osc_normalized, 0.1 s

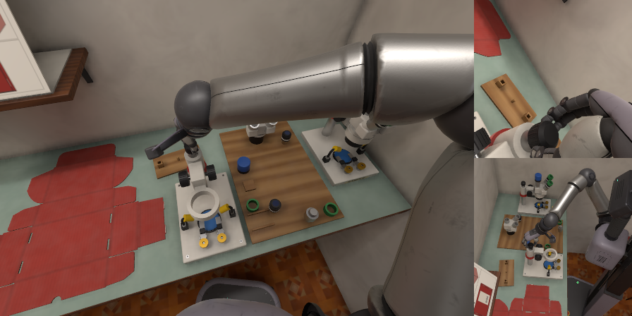R 414 139 225, -1 -1 -100, 83 55 -1, 23, tips 11 21 104, 20 57 105, 5 57 105, -9 34 49. Base. Camera 124 5 588, 59 5 -81, 8 -100 0

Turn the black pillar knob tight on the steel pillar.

[0.006, 0.001, 0.001, 0.001, -0.012, -0.330, 0.80, 0.000, 0.000, 0.000, 0.000, 0.000, 0.000, 0.000, 0.000, 0.000, 0.000, 0.000, 0.000, 0.000, 0.000, 0.000]
